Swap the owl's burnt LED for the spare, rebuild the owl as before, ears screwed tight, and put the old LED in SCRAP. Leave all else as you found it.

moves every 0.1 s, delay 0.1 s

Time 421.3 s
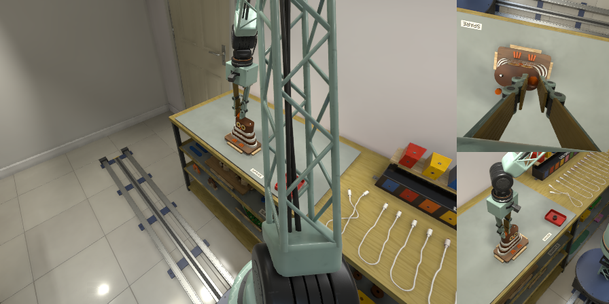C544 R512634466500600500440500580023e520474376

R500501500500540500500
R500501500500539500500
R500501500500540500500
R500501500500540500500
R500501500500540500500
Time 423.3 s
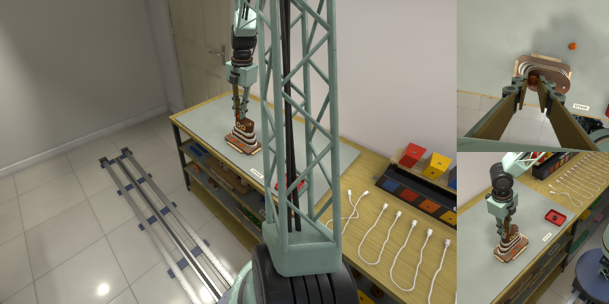C544 R512634466500600500569500428023e520474376

R500501500500539500500
R501501500500539500500
R500501500500540500500
R500501500501540500500
R500501500500541500500
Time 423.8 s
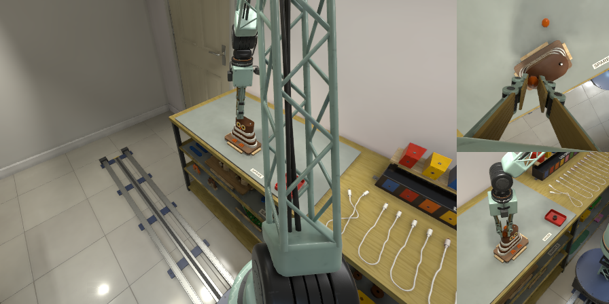C544 R512635466500600500492500400023e520474376

R500501500500540500500
R501501500500539500500
R500501500500540500500
R500501500500541500500
R500501500500540500500
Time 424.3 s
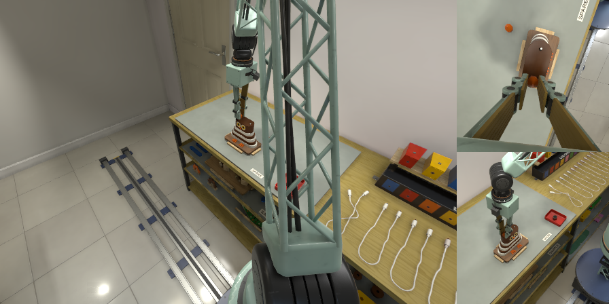C544 R512635466500600500424500435023e520474376

R500500500500531500500
R500498500500514500500
hold
hold
R500500500
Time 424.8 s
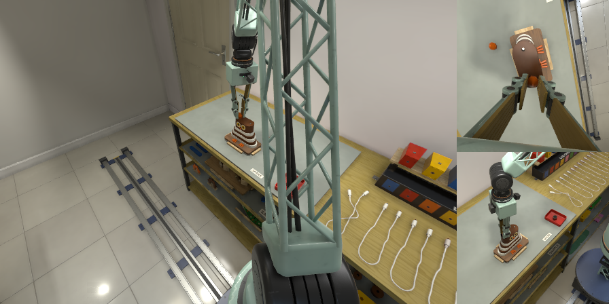C544 R512635466500600500406500466023e520474376

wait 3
R500500500500500500510
R500500500500500500508
hold
hold
R500500500500499500500
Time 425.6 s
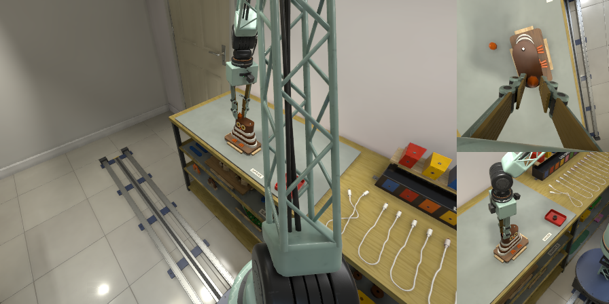C544 R512635466500600500406500466031e520474376

R500499500500487500500
R500499500500471500500
R500499500500462500500
R500499500500460500500
R500499500500461500500
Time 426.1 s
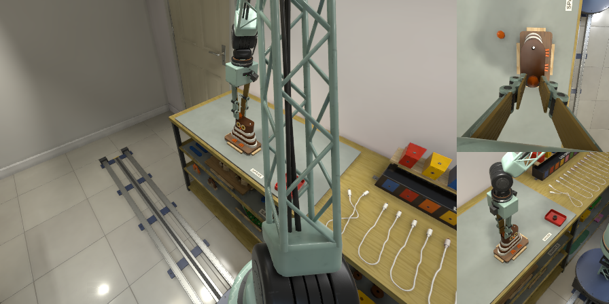C544 R512634466500600500431500428031e520474376

R500500500500461500500
R500501500500461500500
R500500500500461500500
R500500500500461500500
R500500500500461500500
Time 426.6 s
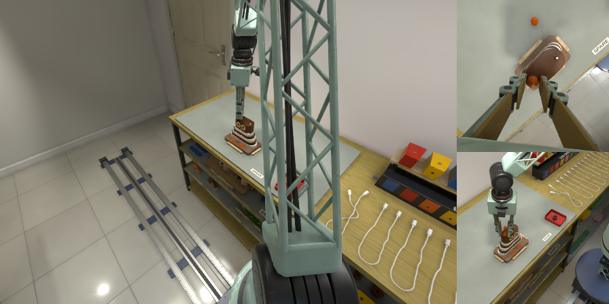C544 R512634466500600500492500400031e520474376

R500500500500461500500
R500500500500461500500
R500500500500461500500
R500501500500460500500
R500500500500461500500
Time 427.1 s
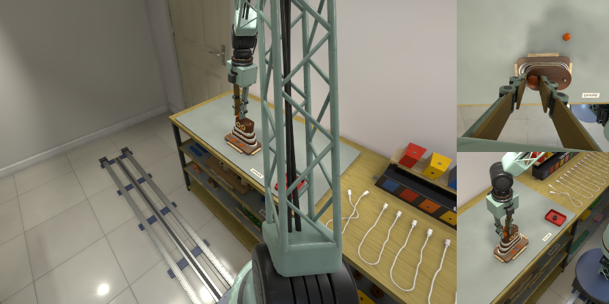C544 R512634466500600500563500422031e520474375

R500500500500461500500
R500500500500461500500
R500500500500461500500
R500500500500461500500
R500500500500461500500
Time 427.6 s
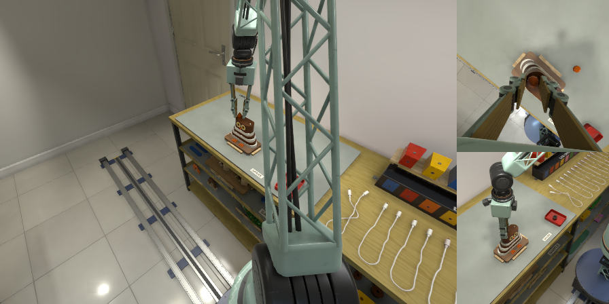C544 R512634466500600500600500495031e520474376

R500500500500461500500
R500500500500461500500
R500500500500461500500
R500501500500461500500
R500501500500461500500
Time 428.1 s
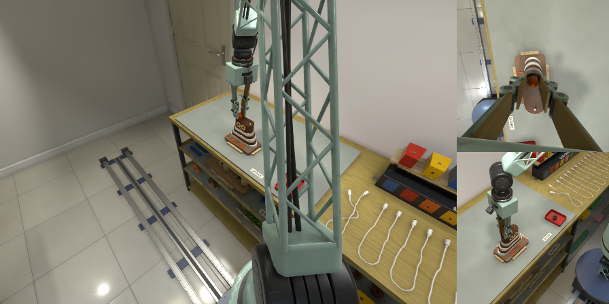C544 R512634466500600500581500559031e521474376

R500500500500461500500
R500500500501461500500
R500500500501461500500
R500500500500460500500
R500500500500460499500
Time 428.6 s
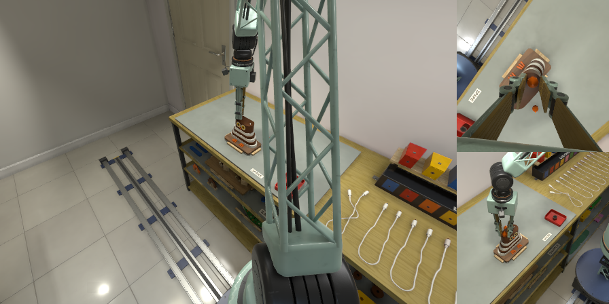C544 R512634466500600500510500599031e520474376

R501500500500461500500
R500500500500462500500
R500501500500461500500
R499500500500461500500
R501500500500461500500
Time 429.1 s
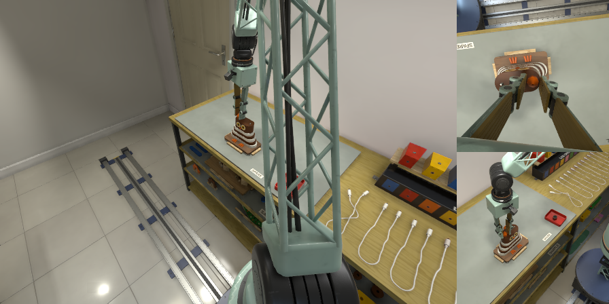C544 R512635466500600500445500583031e521474376

R500500500500461500500
R500500500500468500500
R500500500500484500500
hold
hold
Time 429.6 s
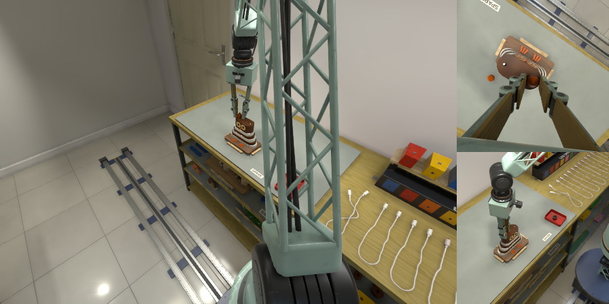C544 R512635466500600500407500537031e520474376

R500500500500501500487
hold
hold
hold
hold
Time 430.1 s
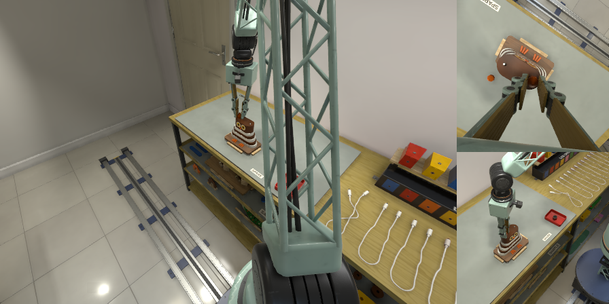C544 R512635466500600500408500538023e520474376

hold
R500500500500500500493
R500500500500500500504
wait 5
R500500500500517500500
R500500500500533500500
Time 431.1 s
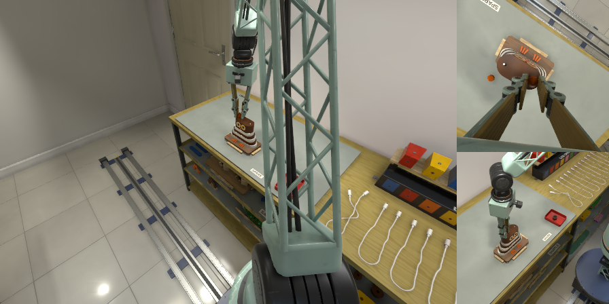C544 R512635466500600500409500541023e520474376

R500500500500539500500
R500500500500539500500
R500500500500538500500
R500500500500538500500
R500500500500539500500
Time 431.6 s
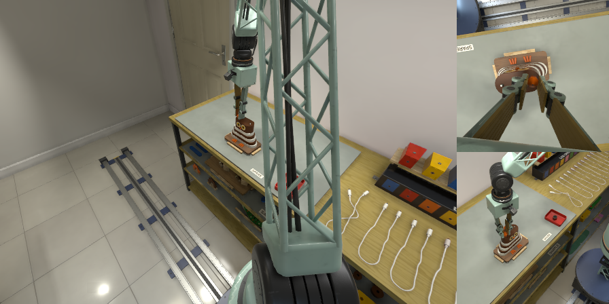C544 R512635466500600500468500595023e520474376

R500500500500539500500
R500500500500539500500
R500500500500539500500
R500500500500539500500
R500500501500539500500
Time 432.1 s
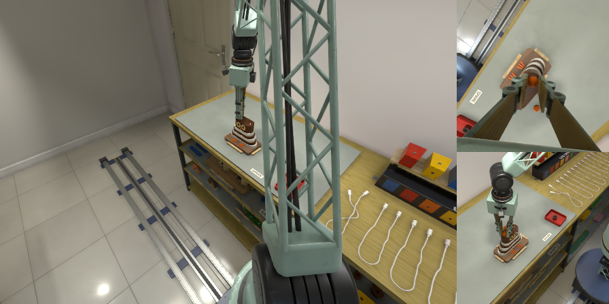C544 R512635466500600500535500594023e520474376

R500500501500539500500
R500500501500539500500
R500500501500539500500
R500500501500539500500
R500500501501538500500
